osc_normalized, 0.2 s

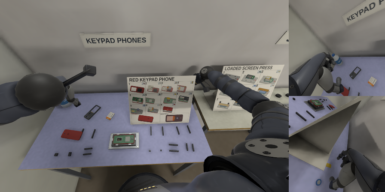R 526 -414 36, 7 -2 -100, 38 93 1, 43, tips 16 9 119, 15 89 125, 6 43 74, -10 40 66, -22 39 60. L 480 140 284, 25 0 -97, -89 -39 -23, 28, tips 16 -17 107, 16 -77 108, 6 -44 74, -10 -40 66, -22 -39 59. Base. Head -19 49. Camera 124 -26 608, 62 -21 -75, -32 -95 0

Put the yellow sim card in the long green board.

[-0.001, 0.004, -0.007, 0.004, 0.011, 0.012, 0.40, 0.005, 0.040, -0.033, 0.003, -0.053, -0.072, 0.000, 0.000, 0.000, 0.000, 0.000, 0.000, 0.000, 0.000, 0.000, 0.000, 0.000, 0.000, 0.000, 0.000, 0.000, 0.42, 0.000, 0.000, 0.000, 0.000, 0.000, 0.000, 0.000, 0.000, 0.000, 0.000, 0.000, 0.000, 0.000, 0.000, 0.000, 0.000, 0.000, 0.000, 0.000, 0.000]
